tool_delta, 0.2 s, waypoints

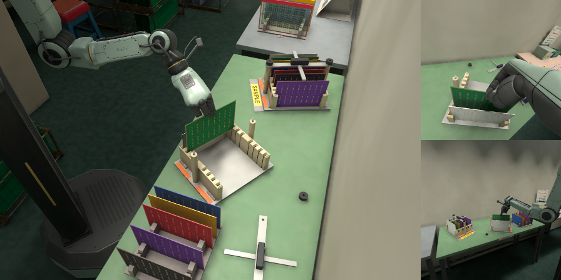R -3 689 763, 33 94 8, 38 -5 -92, 0, tips 20 49 146, 23 63 148, 8 54 76, -14 52 67. Base. Camera 901, 0 73 68, 100 1 0

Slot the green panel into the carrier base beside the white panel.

R499500503500500500500t507532484i507470483m500499501r500500500
